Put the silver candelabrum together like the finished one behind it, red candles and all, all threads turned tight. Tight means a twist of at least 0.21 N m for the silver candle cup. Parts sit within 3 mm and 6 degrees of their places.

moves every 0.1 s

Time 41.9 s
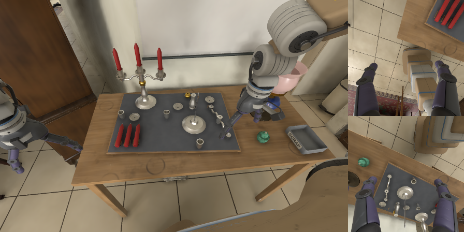C548 R555605334500600500411500454126t500426646i500574647e597502318 L414605306500600500589500546126t500575646i500426647e398516257 E473548

R500498498 L500499498
R500498499
R502498500500502501500
R505497501501504502500
R508496502501507503500e513503493
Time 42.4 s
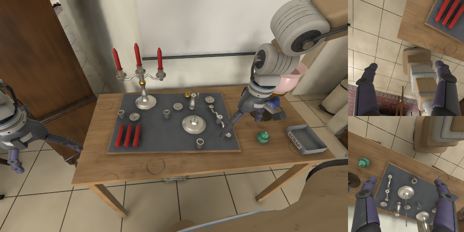C548 R556604335498600500410498456126t500426646i500574647e600503317 L414605306500600500589500546126t500575646i500426647e398516257 E473548

R510495502501509505500e519504489
R511496501501510507500e524509485
R510498500500512509500e528515484
R507501498499513511500e530521483
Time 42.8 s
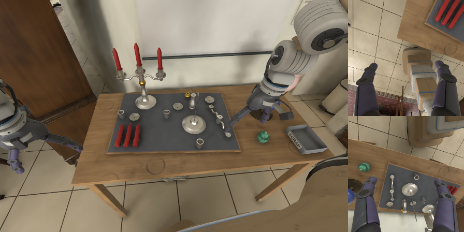C548 R560603336488599502405489471126t500426646i500574647e611507311 L414605306500600500589500546126t500575646i500426647e398516257 E473548

R501503495498512513500e529527483
R492506492496511515500
R482508490495508516500
R472508488495505518500e516547494
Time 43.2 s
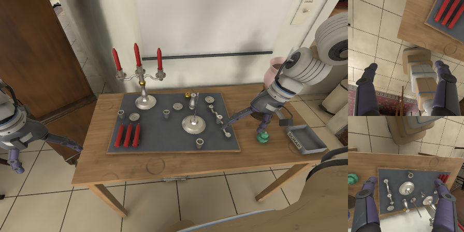C548 R556606334466594499407467487126t500426646i500574647e622521304 L414605306500600500589500546126t500575646i500426647e398516257 E473548

R462507485494502519500e512554498
R452504483493498519500e502555507
R444500480493494518500e491551515
R440495478495491517500
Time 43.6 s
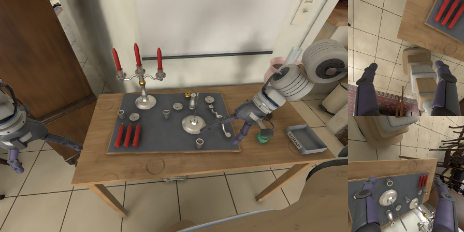C548 R536608327442581489420441490126t500426646i500574647e623543306 L414605306500600500589500546126t500575646i500426647e398516257 E473548

R440491476496487515500e475541524
R442488473497485513500e470531527
R448486472499484511500e466521528
R454485471500483509500e465515527
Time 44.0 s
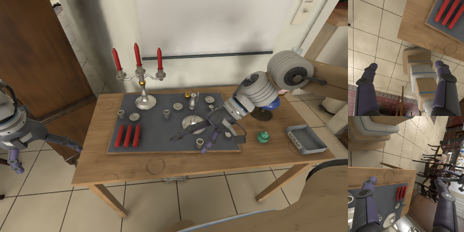C548 R511604316432568472436426478126t500426646i500574647e611557317 L414605306500600500589500546126t500575646i500426647e398516257 E473548

R462486472501484506500e465508525
R470488475502486504500e467502522
R477490478503488502500e472498518
R483493481503490501500e475497515
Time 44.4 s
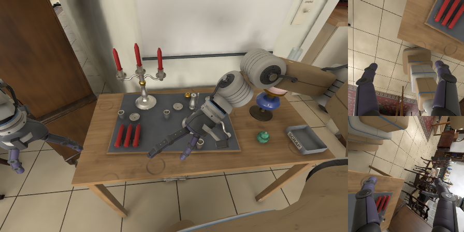C548 R498599305435564459447423463126t500426646i500574647e597558327 L414605306500600500589500546126t500575646i500426647e398516257 E473548

R489495485502492501500e480497511
R494496491501495500500e489498506
R497497495501498500500e492498504
hold
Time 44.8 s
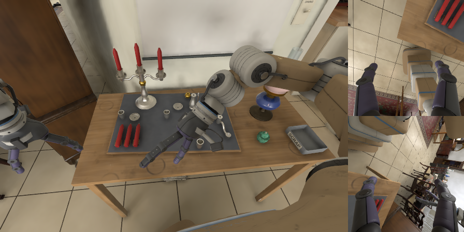C548 R494598301438565456451424457126t500426646i500574647e592557330 L414605306500600500589500546126t500575646i500426647e398516257 E473548

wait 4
R500498498
hold
R500498498
hold
hold
hold
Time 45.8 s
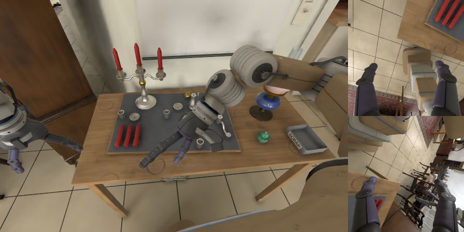C548 R494597300438565456451424457126t500426646i500574647e592557330 L414605306500600500589500546126t500575646i500426647e398516257 E473548

B504496495
B510490487
B516483479
L502499502 B522476471
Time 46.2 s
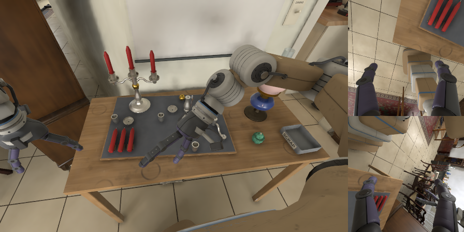C547 R494597301438565456451424457126t500426646i500574647e591557330 L414605307500600500589500546126t500575646i500426647e398516256 E473548

R502499500 B528469463
B532463456
B536459451
B538457449
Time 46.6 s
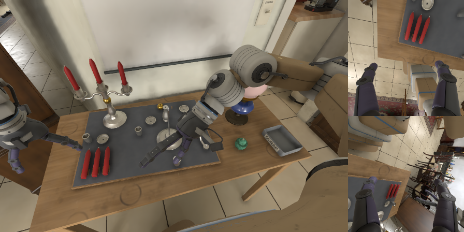C548 R494597301438565456451424457126t500426646i500574647e589557329 L414605306500600500589500546126t500575646i500426647e397516252 E473548

B540454446
B539455447
B537458449
B536459450
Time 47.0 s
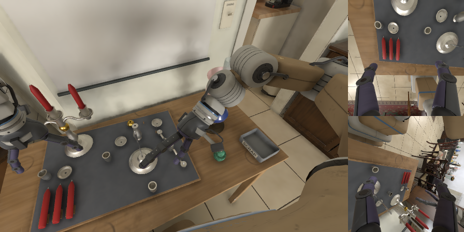C548 R494597300438565456451424457126t500426646i500574647e589557328 L414605306500600499589500546126t500575646i500426647e397516252 E473548

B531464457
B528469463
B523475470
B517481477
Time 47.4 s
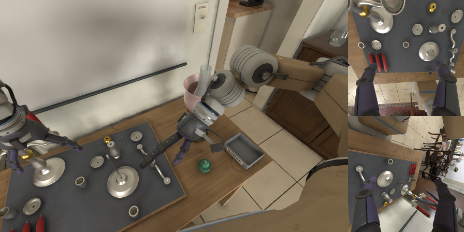C548 R494597300438565456451424457126t500426646i500574647e590557329 L414605305500600500589500546126t500575646i500426647e397516254 E473548

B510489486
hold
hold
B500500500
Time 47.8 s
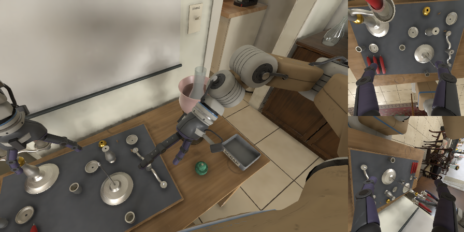C548 R494597300438565456451424457126t500426646i500574647e592557330 L414604306500600500589500546126t500575646i500426647e398516257 E473548

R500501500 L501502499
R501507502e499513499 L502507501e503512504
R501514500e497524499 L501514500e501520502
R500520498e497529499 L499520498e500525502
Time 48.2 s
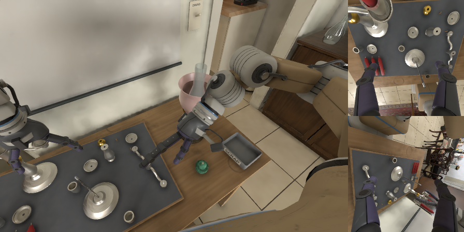C548 R495598300438565456451424457126t500426646i500574647e592558329 L414605306500600500589500546126t500575646i500426647e398516257 E473548

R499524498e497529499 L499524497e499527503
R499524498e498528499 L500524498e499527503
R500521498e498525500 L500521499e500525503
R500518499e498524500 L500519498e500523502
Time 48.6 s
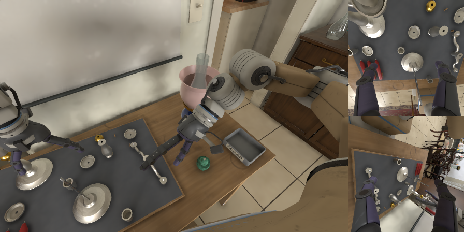C548 R495599300438565456451424457126t500426646i500574647e591561328 L415607306500600500589500546126t500575646i500426647e397518258 E473548

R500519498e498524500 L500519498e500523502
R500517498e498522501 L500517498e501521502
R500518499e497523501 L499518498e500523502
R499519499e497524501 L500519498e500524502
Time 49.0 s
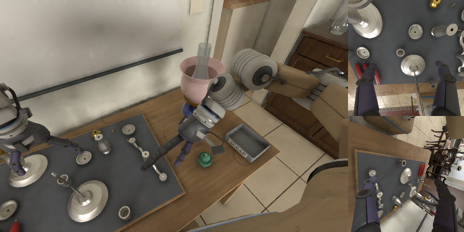C548 R495599299438565456451424457126t500426646i500574647e591562328 L415606305500600500589500546126t500575646i500426647e397518257 E473548

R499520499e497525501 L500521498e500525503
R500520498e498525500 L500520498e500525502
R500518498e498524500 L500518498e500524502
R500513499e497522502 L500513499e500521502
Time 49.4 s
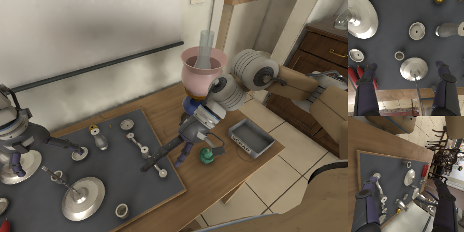C548 R495599299438565456451424457126t500426646i500574647e591563327 L415606304500600500589500546126t500575646i500426647e396520257 E473548

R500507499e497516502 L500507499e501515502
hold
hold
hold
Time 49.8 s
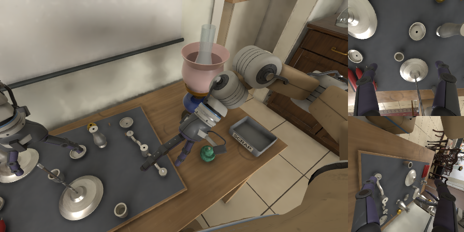C548 R495597298438565456451424457126t500426646i500574647e591564327 L416604304500600500589500546126t500575646i500426647e396520256 E473548

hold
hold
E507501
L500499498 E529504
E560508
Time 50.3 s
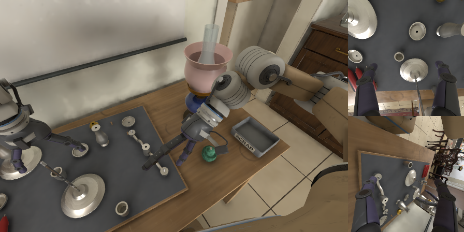C548 R498597299437565458450424459126t500426646i500574647e594564324 L418604307500600500590500543126t500575646i500426647e397520260 E475548

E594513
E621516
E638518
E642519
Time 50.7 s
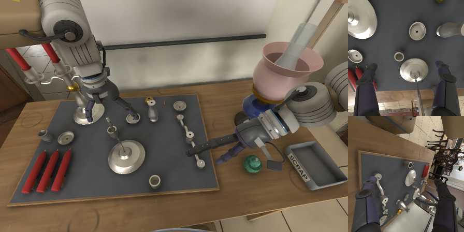C551 R527596294425565490437424485126t500426646i500574647e625563275 L460603337500600500600500499126t500575646i500426647e420519304 E501551

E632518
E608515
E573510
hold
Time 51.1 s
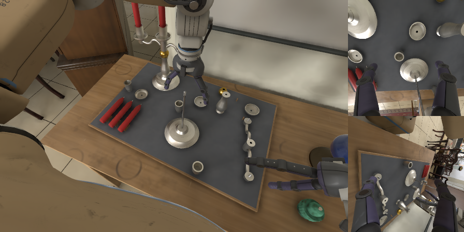C555 R554595275429565528437424517126t500426646i500574647e630562212 L515602345500600500587500451126t500575646i500426647e464518336 E530555

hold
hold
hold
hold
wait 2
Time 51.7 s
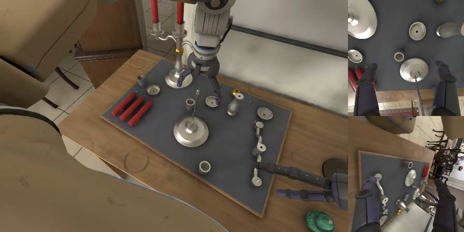C556 R556595272431565532438424521126t500426646i500574647e628562204 L521602345500600500584500446126t500575646i500426647e470518338 E533556

R498495508507496496500t500512500i500488500 L488495503t500488500i500512500
R498492517514491491500 L475491507e479487504
R498489526522485485500t500511499i500489499 L460489511t500489500i500511500e466478504
R499488530528481479500t500507499i500490499 L452490513t500493499i500510499e460477503
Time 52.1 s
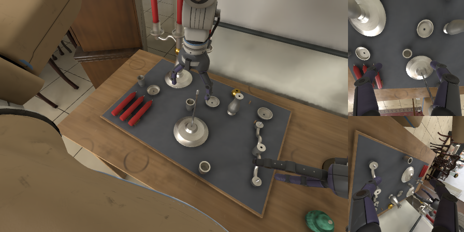C556 R556592279435567536428430498107t500438646i500562647e628561211 L512599347500600500584500446108t500563646i500438647e461513339 E533556

R498489531532478475500t500506500i500489500e498485526 L458492511t500494500i500511500e465485502
R498491529532477474500t500506500i500488500e498484524 L470495507t500495500i500511500
R500493527531476472500t500506500i500488500 L481498505t500494500i500512500
R500494525529475470500t500507500i500488500 L489499503t500493500i500512500
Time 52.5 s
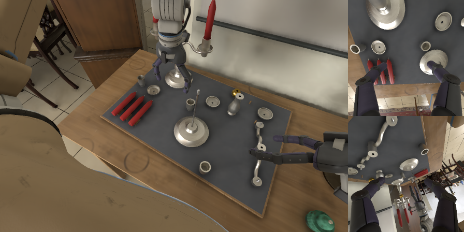C556 R556589293447570547419474447086t500445646i500548647e627555221 L498597351500600500584500446088t500555646i500451647e448509340 E533556

R499496524527475469500t500507500i500488500 L495498501t500492500i500512500
R499497524526475467500t500508500i500488500 Lt500492500i500512500
R499497523525475466500t500508500i500488500 Lt500492500i500510500
R499498523524475465500t500508500i500494500 Lt500492500i500505500
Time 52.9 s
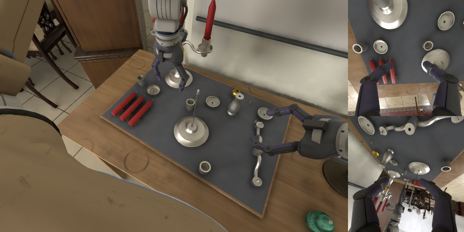C556 R556588304461572558448534422063t500455646i500534647e623552231 L497597352500600500584500446064t500545646i500465647e447509340 E533556

R499500523521475464500t500508500i500495500e490487521 Lt500492500i500504500
R498501523519475463500t500511500i500496500e490482521 Lt500489500
R499501524518475462500t500512500e487485521 L499499499t500493499i500513497
R499502524516474461500t500507499i500488497 Lt500496500i500501500
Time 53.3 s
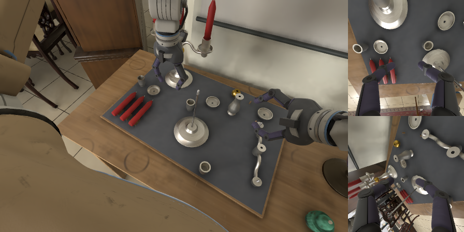C556 R556589315476570567507570429045t500467646i500529647e618546241 L497598352500600500584500446047t500534646i500470646e448509340 E533556

R499503523513475460500t500503500i500499500 Lt500493499i500509498
R499505524512476460500t500508498i500489497 Lt500499500i500495501
R499506526511476459500t500501500i500505501
R499507526508477459500i500504501
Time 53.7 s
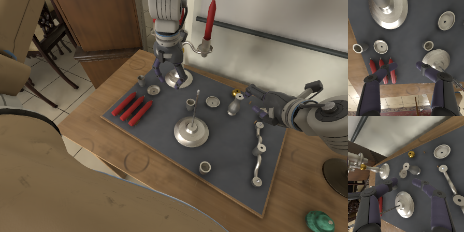C556 R556591326492567573569557455031t500474645i500521645e610543250 L497598352500600500584500446043t500531646i500472646e448509340 E533556

R499509527506478460500t500497501e476498519
R499510527505481463500e478497518
R499509522503486471500e481496515
R500506516501490480500
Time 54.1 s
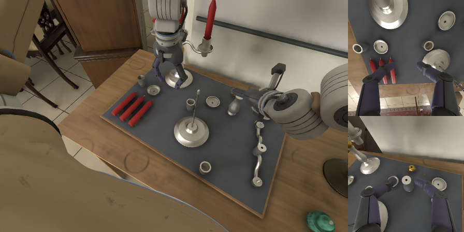C556 R556596338506563577597513482039t500471646i500527646e601540257 L497598352500600500584500446046t500532646i500469646e448509340 E533556

R500504511501493487500
R500503507501496493500
hold
R500499499500500499500
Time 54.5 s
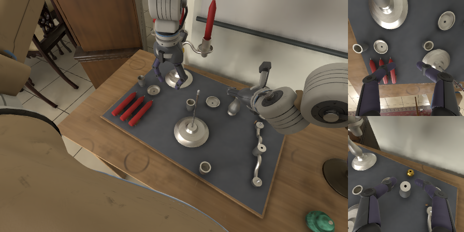C556 R557598342509562578599500489040t500471646i500527647e598540259 L497598352500600500584500446046t500532646i500469646e448509340 E533556

R500499498
hold
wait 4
L500498498
R501498497 L500497497
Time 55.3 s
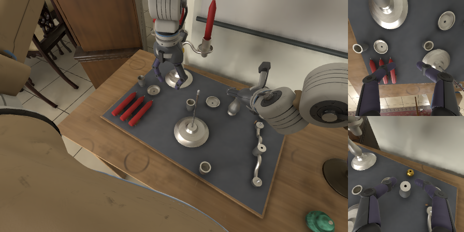C556 R557598342509562578599500489040t500471646i500527647e597540259 L497598352500600500584500446046t500532646i500469646e448509340 E533556

hold
hold
hold
R500506498
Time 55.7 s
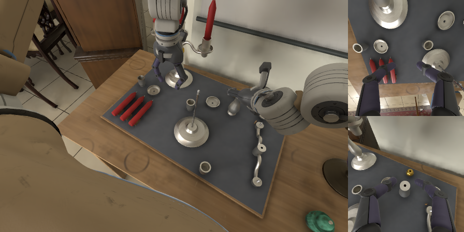C556 R557598342509562578599500489040t500471646i500527647e598540259 L497597351500600500584500446046t500532646i500469646e447509340 E533556

R500514497
R500517496
R500516497
R500513498
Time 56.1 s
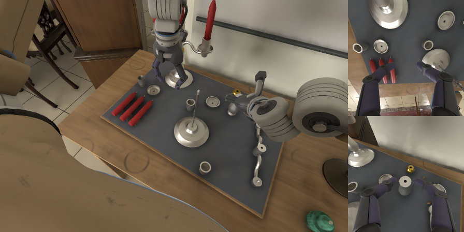C556 R557605341509562578599500489040t500471646i500527647e598543259 L497597351500600500584500446046t500532646i500469646e447509340 E533556

R500508498
R500503498
hold
hold
Rt500504500i500495500
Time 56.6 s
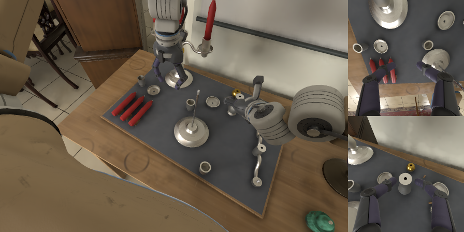C556 R557607341509562578599500489040t500471646i500527647e598545259 L497597351500600500584500446046t500532646i500469646e447509340 E533556

hold
Rt500504500i500495500
Rt500504500i500495500
Rt500504500i500495500
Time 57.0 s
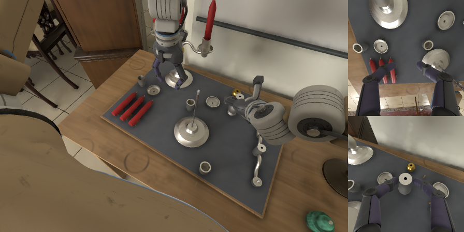C556 R557607341509562578599500489029t500476646i500522647e598545259 L497597351500600500584500446046t500532646i500469646e447509340 E533556

Rt500504500i500495500
Rt500504500i500495500
Rt500504500i500495500
Rt500499500i500495500
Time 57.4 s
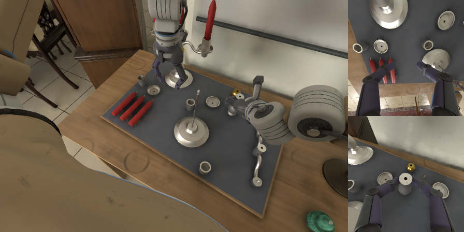C556 R557607341509562578599500489021t500480646i500517647e598545259 L497597351500600500584500446046t500532646i500469646e447509340 E533556

Rt500503499i500495498
Rt500508497i500489495
Rt500512495i500485493
R500497499t500511496
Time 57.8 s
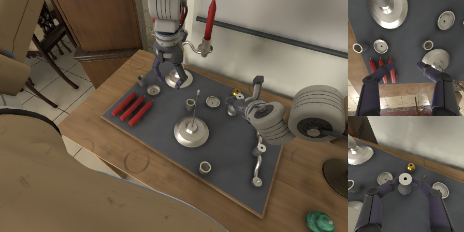C556 R557607341509562578599500489018t500481645i500515646e598545259 L497597351500600500584500446046t500532646i500469646e447509340 E533556

R499489498t500511496
R498479497500499501500i500485494
R492468494500496500500
R484459491500493500500
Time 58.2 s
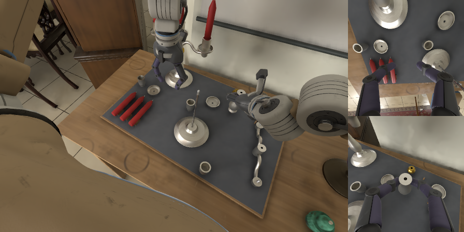C556 R555600340507562578600500491018t500481645i500515646e598541259 L497597351500600500584500446046t500532646i500469646e447509339 E533556

R476453488499489500500
R472450485499487500500
R470450484499485500500
R468450483499483500500
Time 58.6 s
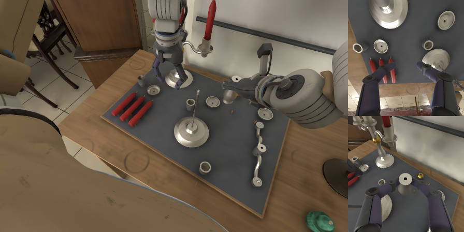C556 R544580335492562578600500510018t500481645i500515646e598528258 L497597351500600500584500446046t500532646i500469646e447509340 E533556

R468452483500483500500
R469453483501484500500
R470455484501486500500
R473462486501489500500
